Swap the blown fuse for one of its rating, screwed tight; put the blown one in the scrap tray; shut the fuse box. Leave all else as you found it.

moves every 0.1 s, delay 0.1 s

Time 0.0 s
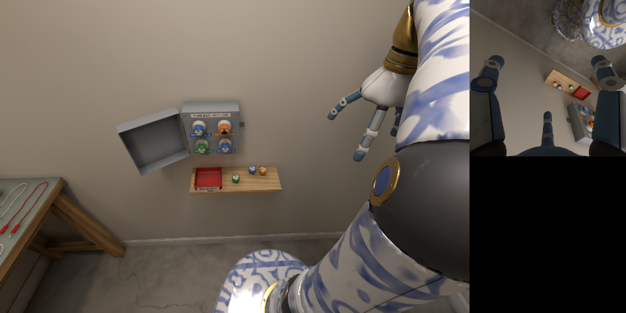C548 R577574336500600500400500495142t500418647i571541647m429541647e542530265

hold
B496501502
B487505506
B474509511
B463512516
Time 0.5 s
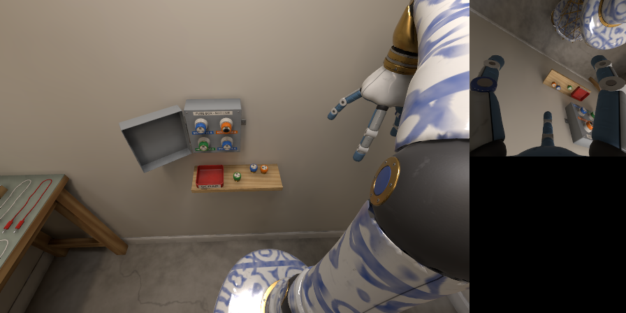C548 R577574336500600500400500495142t500418647i571541647m429541647e542530265

B456514519
B454516520
B455516520
B460513518
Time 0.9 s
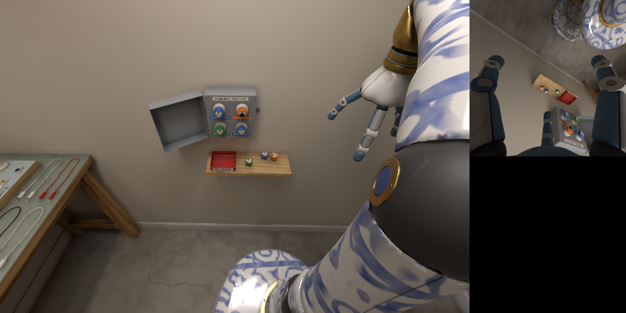C548 R577574336500600500400500495142t500418647i571541647m429541647e543530268

B469510513
B481506508
hold
hold
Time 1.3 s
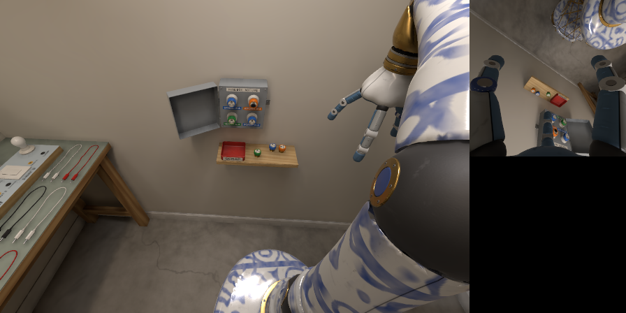C548 R577574336500600500400500495142t500418647i571541647m429541647e542530265

hold
hold
hold
hold
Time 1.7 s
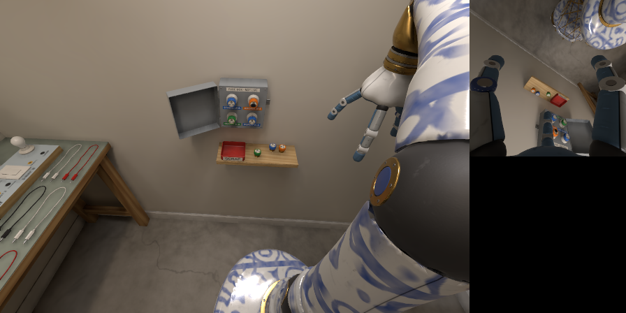C548 R577574336500600500400500495142t500418647i571541647m429541647e542530265

R496504508502508499500t500501500i499500500m501500500
R491508516504517499500t500507500i494497500m506497500
R486512525507525499500t500512500i490494500m510494500
R483514531509532500500t500511500i491494500m509494500
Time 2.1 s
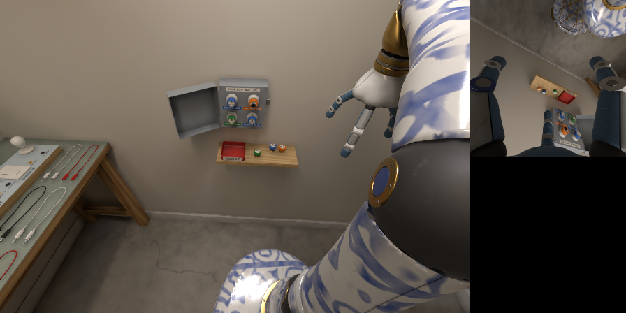C548 R573578345503600507403501524129t500428647i563536647m437536647e541530266

R480516533511538502500t500509499i491495499m509495499
R479517534513541504500t500506500i491495500m509495500
R478517534515542507500t500505500i490495500m510495500
R478516533516542509500t500505500i490494500m510494500
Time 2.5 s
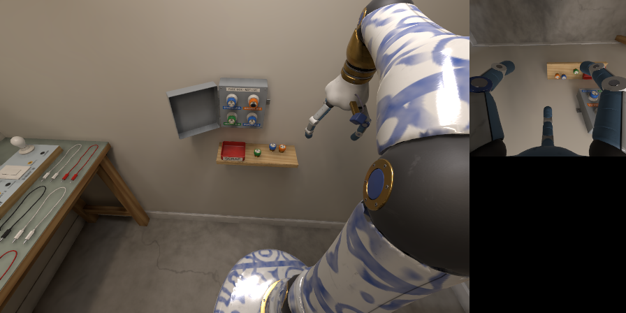C548 R565584358505598521429488569109t500435647i553531647m447531647e541530266

R479514529517542512500t500507500i490494500m510494500
R479513527517541515500t500508500i490494500m510494500
R479512525517540518500t500508500i490494500m510494500
R479512524518539521500t500508500i490494500m510494500
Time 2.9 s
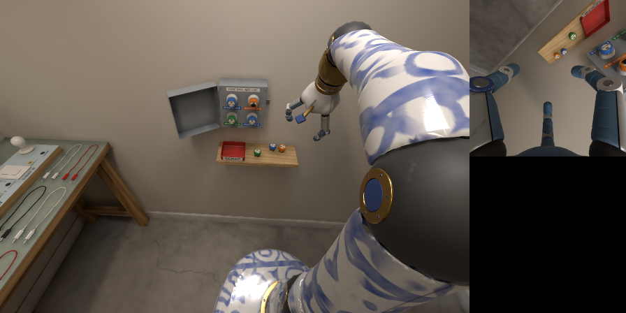C548 R556590371504591541487460590084t500445647i541524647m459524647e539530265

R479511521518538523500t500508500i490494500m510494500
R479510518517537526500t500508500i495497500m505497500
R479509517517535528500t500511500i495497500m505497500
R480508515517534530500t500512500
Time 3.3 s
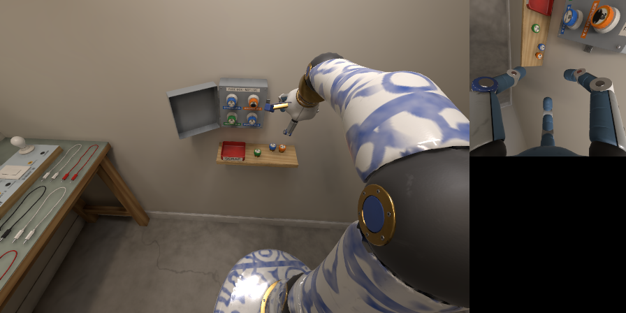C548 R545595381501577564558448562061t500458647i532518647m468518647e537530262

R480507513518532532500t500501499i498499499m502499499
R480507511518530533500t500507498i488493496m512493496
R481506509518529535500t500503500i499499500m501499500
R481505507518526536500
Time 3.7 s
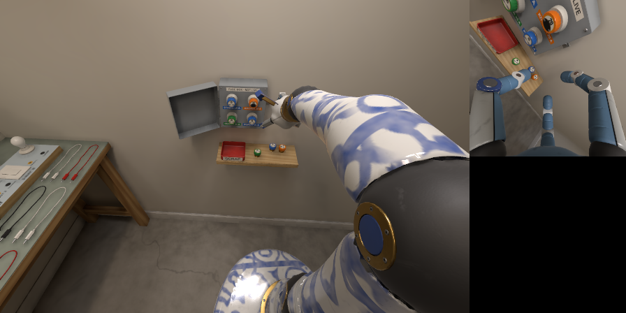C548 R538597386500560580594473521046t500464646i525514645m475514645e535530259

R483504505516521534500i502501501m498501501
R485503504515518530500t500502500i502501500m498501500
R483503503515516531500t500502500
R482502501517516535500
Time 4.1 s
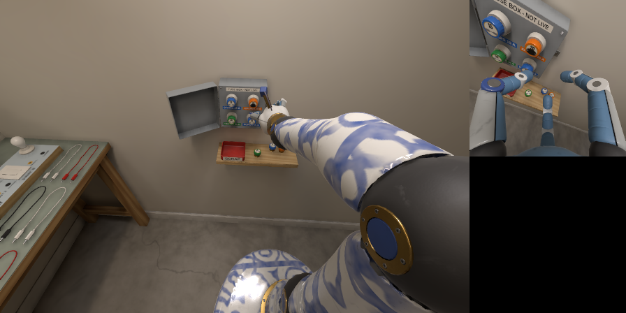C548 R531598388501539592598520490051t500465646i529516646m471516646e537530261

R480502501520515539500
R480502502522514541500
R481501504521511539500
R485500508518507532500
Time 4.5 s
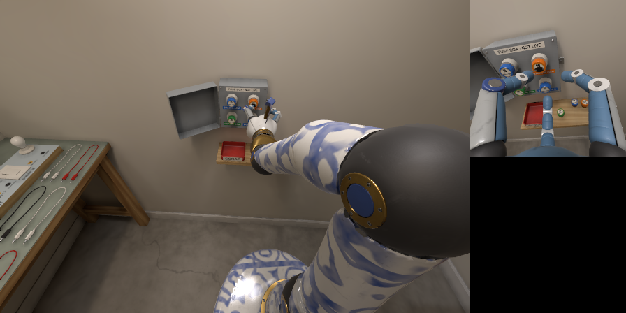C548 R523598389506512599566574488051t500466646i529517646m471517646e536531273

R491500512513504523500
R496500512508502512500
R499500509
R500500505
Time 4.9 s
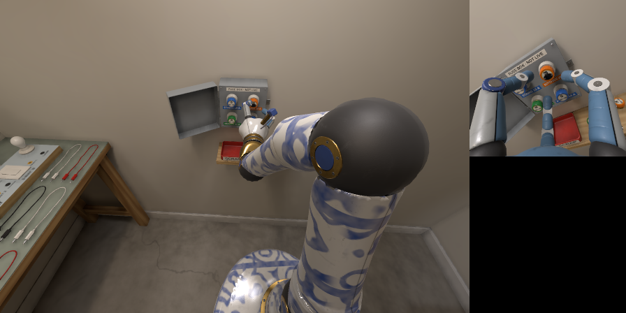C548 R520598393508500600548587496051t500466646i529517646m471517646e534534284

R500500502500500500500
hold
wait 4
R501500504t500501500i499500500m501500500
R501501509t500505499i494497499m506497499
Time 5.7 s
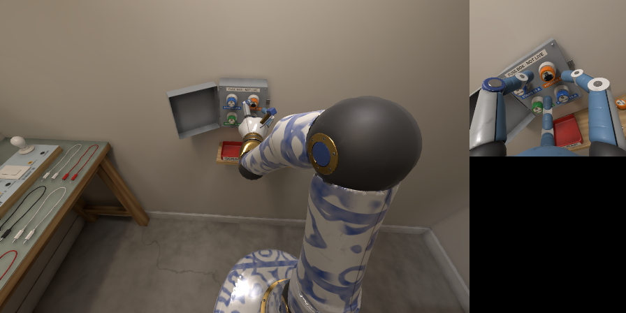C548 R520598395508500600549587496051t500466646i529517646m471517646e534534285

R501502513500499500500t500502500i499500500m501500500
R501501515t500503499i497498499m503498499
R501501515t500508498i490494497m510494497
R501501514t500501500i499499500m501499500
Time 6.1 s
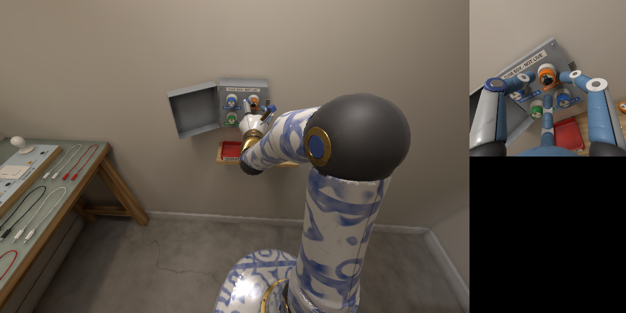C548 R520598400508500600549587496044t500470646i526515645m474515645e534536289

R501500511t500505499i494496498m506496498
R501500508t500496501i505503502m495503502
R500499506t500497501
R500500504
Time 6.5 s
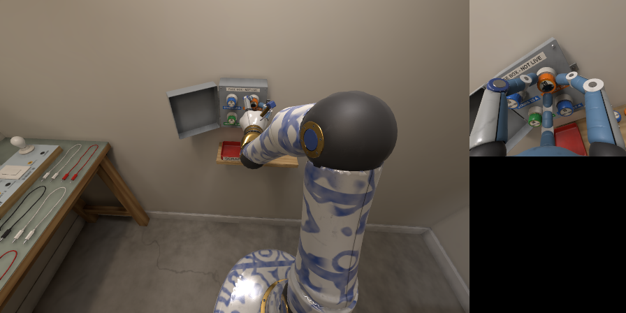C548 R521598404508500600549587496037t500472645i523513645m477513645e535537292

hold
hold
Rt500502500i498499500m502499500
Rt500507500i493496500m507496500
Rt500504500i498499500m502499500
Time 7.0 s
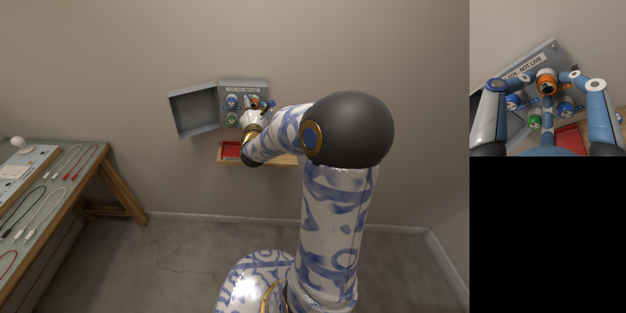C548 R521599405507500600549587496041t500471646i525514646m475514646e535537292

Rt500506498i491495497m509495497
Rt500515494i481489491m519489491
Rt500523489i472484483m528484483
Rt500523488i474485483m527484482
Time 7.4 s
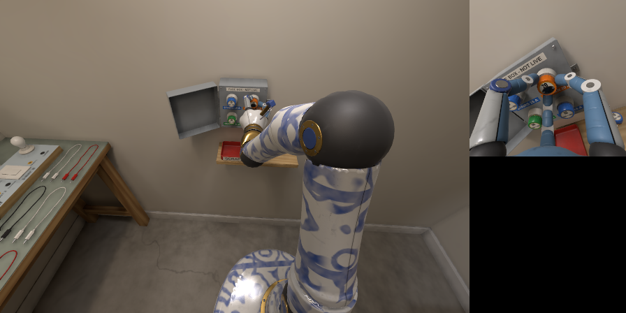C548 R521599405507500600549587496027t500477645i517510645m482511645e535537292

Rt500520490i478487486m523486485
Rt500515493i484490491m517489490
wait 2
R500500500500500498500
R500500500500500495500
R500500499499500487500
R500500499498500477500t500518492i482487489m520487488
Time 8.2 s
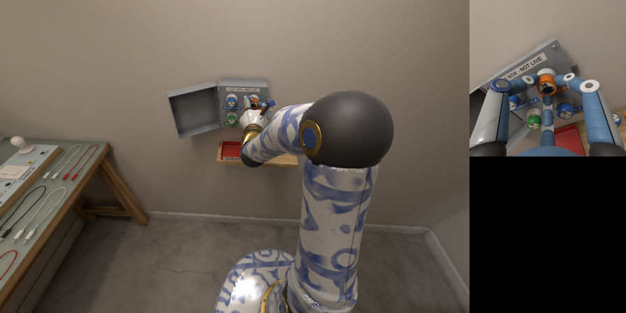C548 R521598405507500600557582496027t500477645i516511645m481509645e534537292

R500500499497500463500t500521490i480484486m524487485
R500500499497500453500t500523489i478481484m528488483
R499500499496500449500i480480484m529491483
R499501499496500447500t500522488
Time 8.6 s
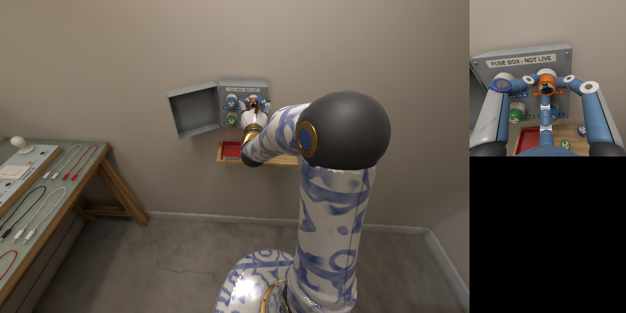C548 R521598405507500600591541493026t500477645i515513644m480507645e532537292

R500501499496500447500i480479484
R500500499496500447500
R500500499496500448500i477480483
R500500499496500448500
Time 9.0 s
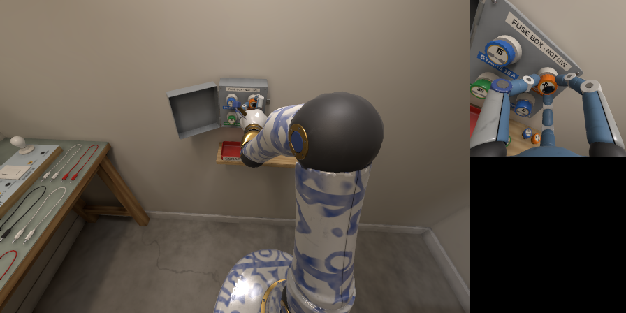C548 R521598405507500600589455493026t500478645i518511645m484510644e530537291

R499500499496500448500t500522489i475481482m524487484
R499501499496500448500
R500501499496500449500
R500501499496500448500
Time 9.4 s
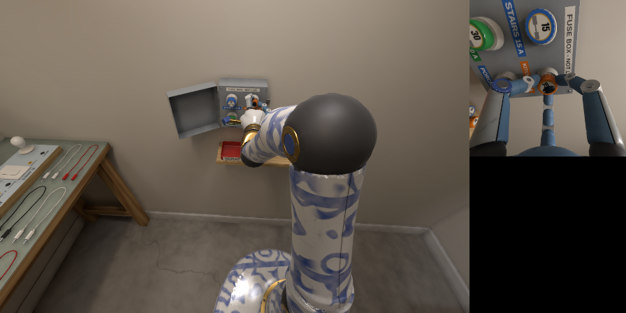C548 R521598405507500600532405497026t500478645i518511645m484511644e528537290

R500502499496500447500i476480482m523486484
R500502499496500448500
R500502499496500448500
R500502499496501448500
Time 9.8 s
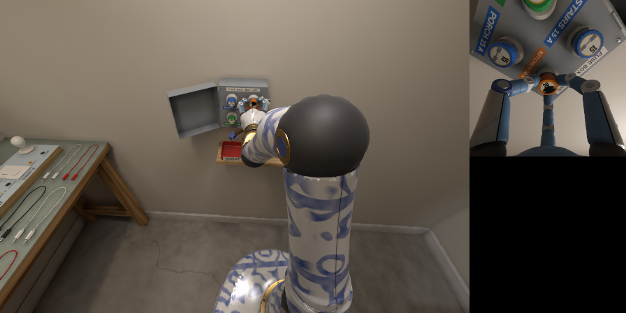C548 R521598405507499600465406502026t500478645i518512645m484511644e526537290

R500503499496501448500
R501503499496501448500t500521489i476479482m524485484
R501503499496500449500
R501503498496500449500
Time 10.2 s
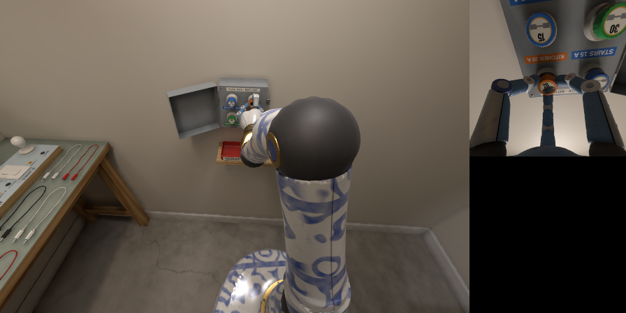C548 R521598405506500600405468506026t500478645i518512645m483510645e523537289

R502502498496501449500
R502502498496501448500
R502502498496501448500
R502502498497501447500
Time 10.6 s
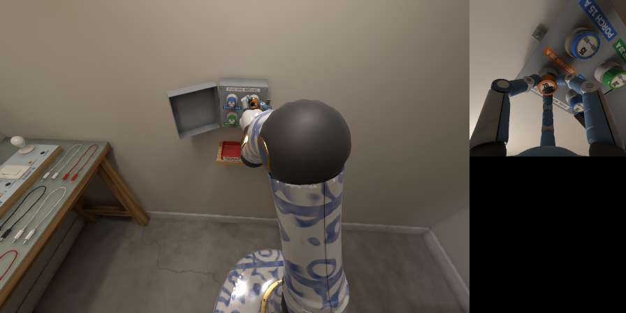C548 R520598405507500600406535506026t500478645i518511645m483510645e520537288

R503502497497500448500i477478482m526487483
R503501497496500450500
R503501497497501459500
R502501497498501470500
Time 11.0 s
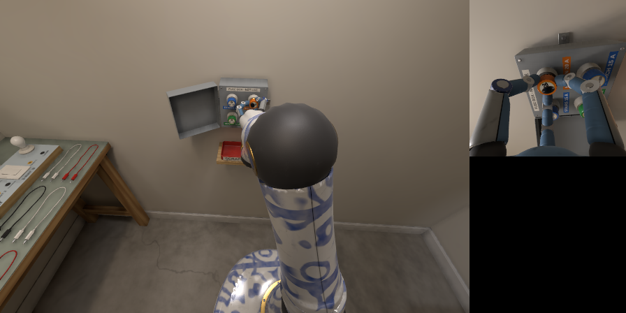C548 R520598404507500600461592502026t500477645i518511645m483510645e517538287

R502501497499500484500
R503500497
hold
hold
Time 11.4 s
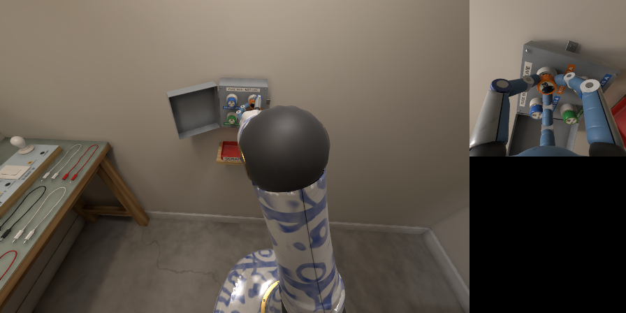C548 R520598404506500600475597501026t500477645i518510645m483509645e516538286

R502500498500501499500t500512495i487489493m513493493
Rt500501500i499500500m501500500
R502500499500500501500t500499500i501500500m499501500
R502500500501500506500t500499500i501500500m499501500
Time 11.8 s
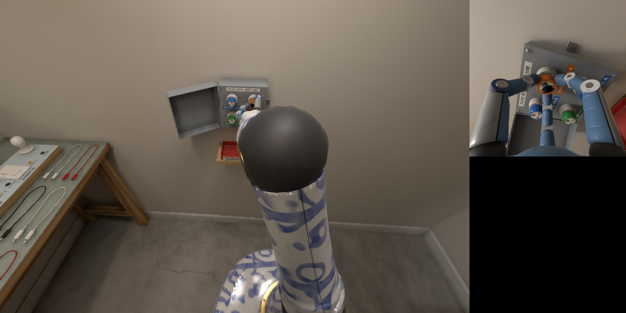C548 R520598404507500600475597501030t500475646i519512645m481510646e516538287

R501500501501500515500t500499499i502500499m499501499
R501500500502500525500t500499499
R501499500503500538500t500499499i502501500
R500499500503500549500
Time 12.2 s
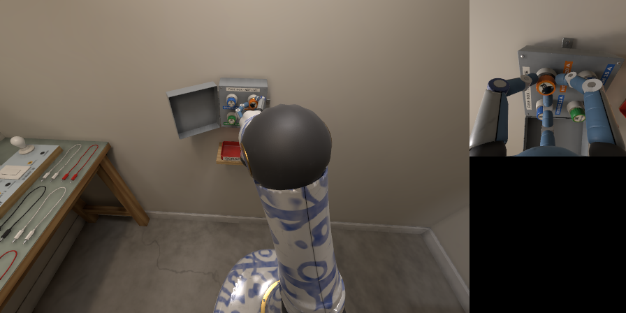C548 R520598404507500600435576505034t500473645i521512645m480512645e518538288

R500499500503500553500t500501500
R501499500503500553500
R501500500503500554500
R500500500504500553500
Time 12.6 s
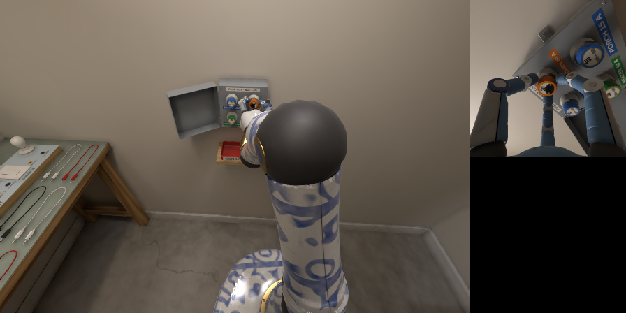C548 R520598404507500600401516507034t500474645i521512645m479513645e521537288

R500499500504500554500
R500500500503500553500m501497499
R501500500503500554500
R501500500503500554500
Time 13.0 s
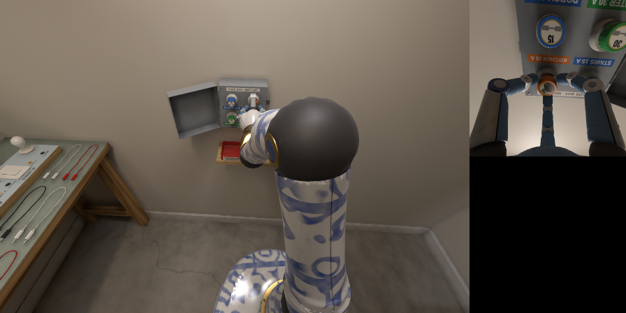C548 R520598404507500600421439506033t500474645i521512645m479512645e524537289

R500500500503500553500m502498500
R500500500504500553500
R500500500504500554500
R500500500504500553500m502498499
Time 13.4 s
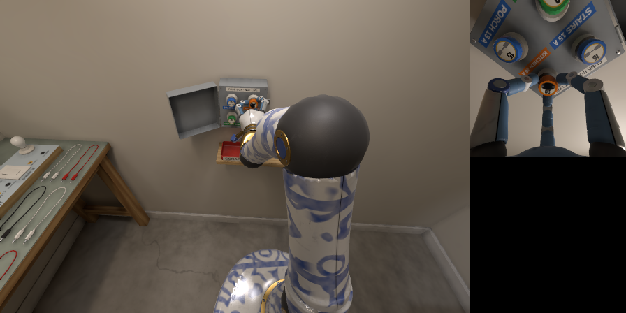C548 R520598404507500600490401501033t500474645i521512645m479511645e527537290

R500500500504500553500
R500500500504499554500m502498499
R500500500504499554500m502498499
R500500500503500554500
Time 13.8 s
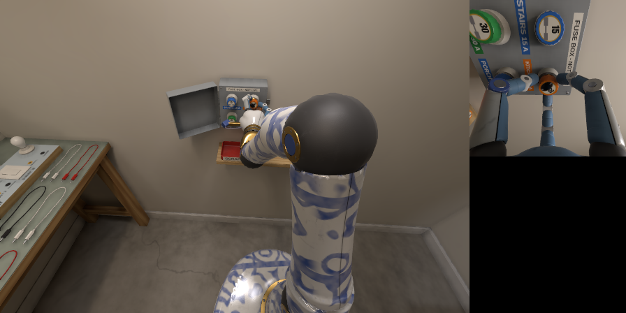C548 R521598404507500600565424495033t500474645i522512645m480511645e530537291

R499500500503500554500
R500500500504500553500
R500500500504500553500
R500500500504500553500
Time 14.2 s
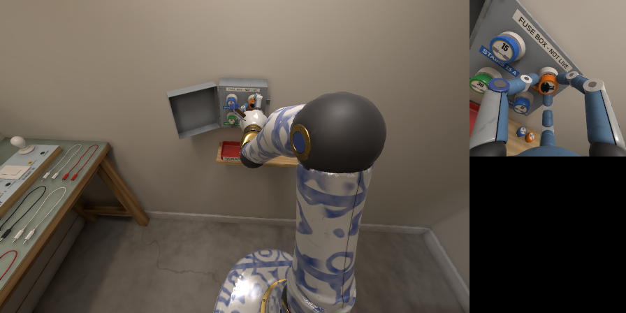C548 R520599404507500600600494493032t500474645i522512645m481510645e532537291

R500499500504500554500
R500499500504500552500t500499502i500501502m497502502
R500499500503500543500t500505502i498500502
R500500500502500530500t500503501i498499501
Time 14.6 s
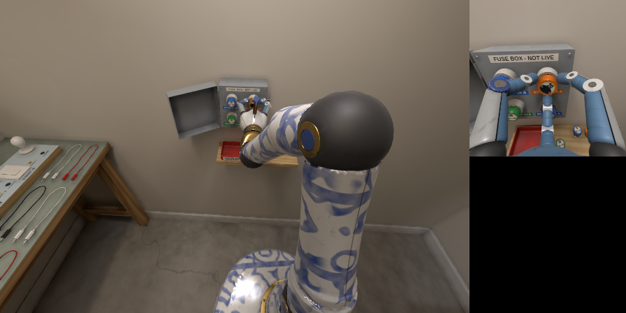C548 R520598404507500600577564494034t500475647i522513647m479512646e534537292

R500500500501500515500t500505500i496497500
R500500500500500502500t500503499i497498499m503499500
R501500500500500496500t500511496i487493494m512493495
R501500500499500493500t500515493i482490490m518490491
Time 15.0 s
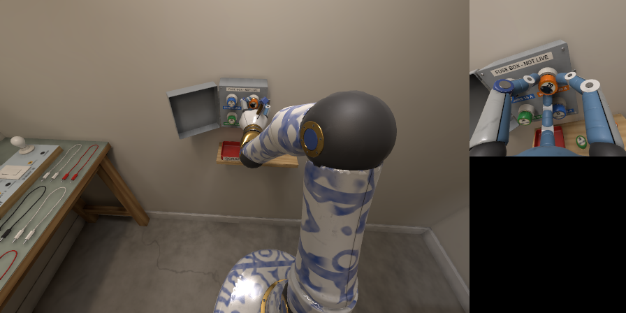C548 R520598404507500600571571495028t500478647i519511646m481510646e535537292

R500500500499500485500t500515493i482490490
R500500500498500476500t500516492i481489490m517491491
R500501499497500463500t500518491i480487488m520490489
R500501499497500452500t500520490i477485486m522489487
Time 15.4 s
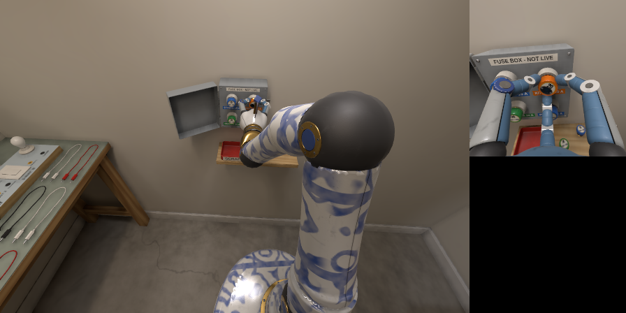C548 R520598404507500600590542493027t500479646i518512646m481510645e534537291

R500501499497500448500t500522489i475483484m525487485
R500501499496500446500i475483483
R500500499496500446500
R500500499496500447500t500521489
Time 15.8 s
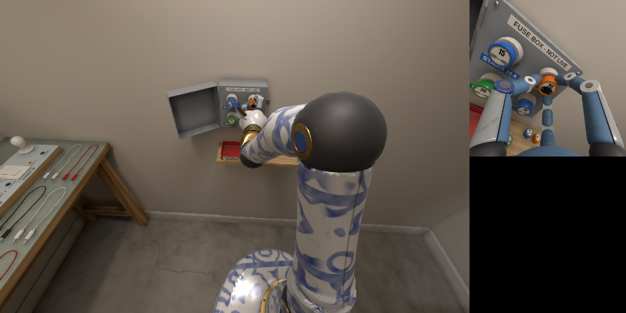C548 R520598404507500600589455494026t500479646i518511646m481510645e531537291

R500500499496500447500
R500500499496500447500
R500500499496500447500
R500500499496500447500
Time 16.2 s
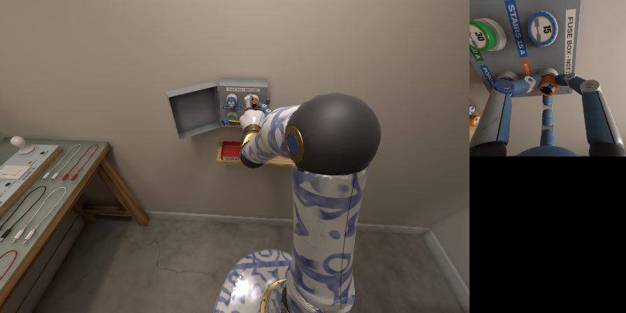C548 R520598404507500600540408497026t500480646i518512646m481510645e529536290

R500500499497500447500
R500501499497500447500
R500501499496500447500
R500500499496500446500
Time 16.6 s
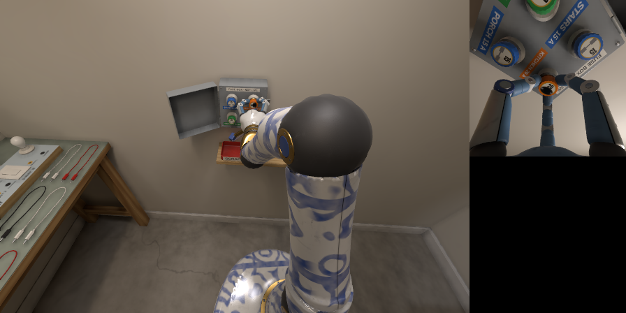C548 R520598404507500600452412503026t500480646i518512646m481510645e527537290

R500500499496500447500
R500501498496500447500i476482484m525488485
R500501498496500447500
R499501498496500447500
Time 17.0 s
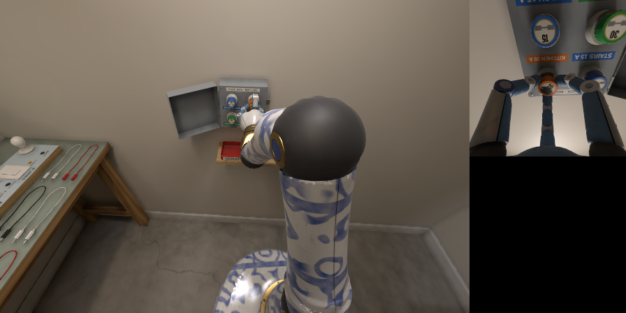C548 R521598404507500600407464506026t500480646i518512646m481510645e525536288

R499501498497500447500
R500501498497500447500
R500501498496500447500
R499501497496501446500e489501496
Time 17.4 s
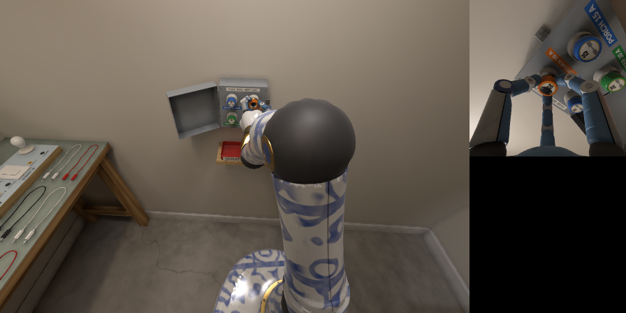C548 R520598404507500600414550506026t500479646i518512646m481510645e522537288

R499502497496500446500i477481484m526488485
R500502497496500448500
R500501497497500458500
R500501497498500470500
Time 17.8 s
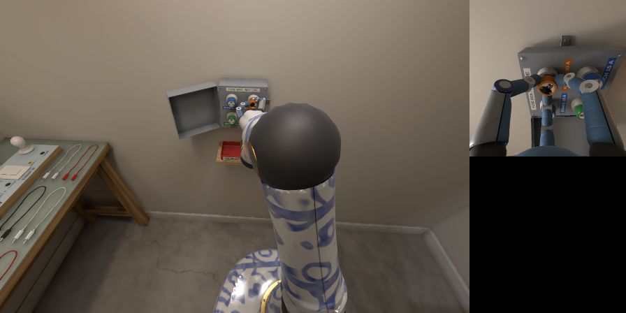C548 R520598404507500600461592503026t500479646i518511646m481510645e518537286

R500501497499500484500
hold
hold
R500501498500500499500t500517492i482486489m520491490
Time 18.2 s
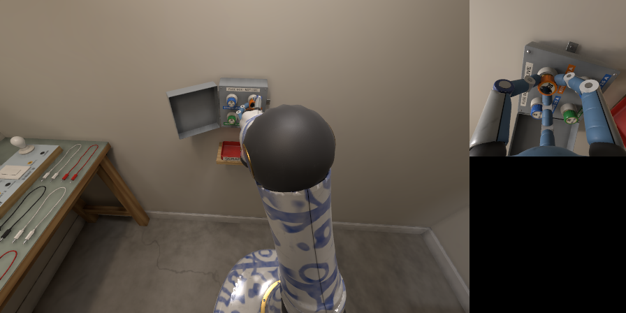C548 R520598403507500600474597502026t500479646i518511646m481510645e517537286

R500501498500500498500t500506498i494495497m507497497
R500501499500500501500t500499500i501500500m499500500
R500500500500500506500t500499500i501500500m499501500
R500500500500500515500t500499500i501501500m499501500
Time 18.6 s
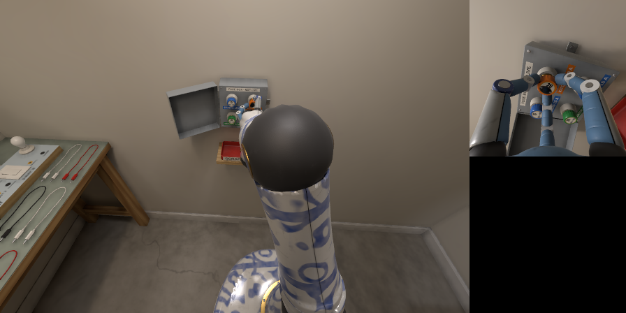C548 R520598404507500600470595502031t500476647i521511646m480511646e517538287

R501500500501500525500t500499500i501501500m499501500
R501500500502501537500t500496499i503503500m496502500
R500500500503500548500t500496499i504503500m496503500
R500499500504500553500t500497500
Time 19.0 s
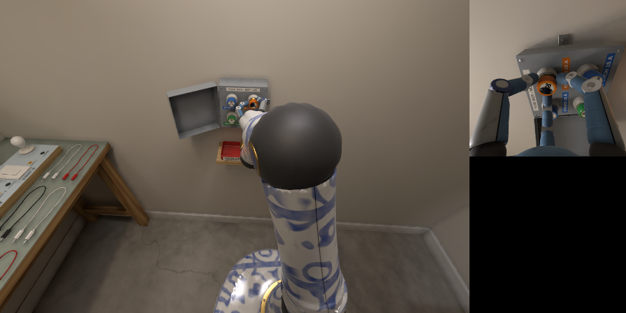C548 R520598404507500600428569505038t500473646i523513646m477513646e520537287

R500499500504500554500
R500499500504500553500
R500500500503500554500
R500500500503500554500
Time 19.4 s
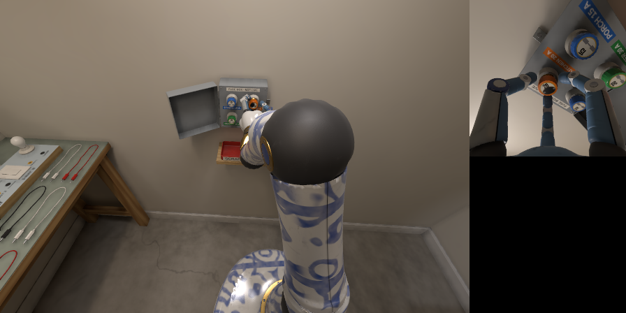C548 R520598404507500600401485507041t500471647i525515646m475514646e523537288

R500500500504500553500
R500500500504500554500
R500500500503500554500
R500499500504500553500
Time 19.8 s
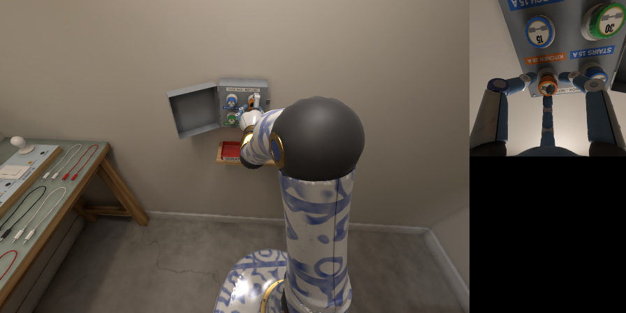C548 R520598404508500600435424505041t500471647i525515646m475514646e526536289

R500499500504500554500
R500500500504499554500
R500499500504499554500
R500500500503500553500
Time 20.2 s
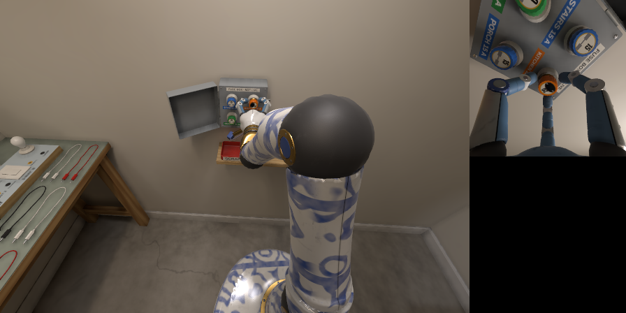C548 R520598404507500600510400499041t500471647i525515646m475514646e528536289

R500500500503500554500
R500500500504500554500
R500500500504500553500
R500500500504500554500
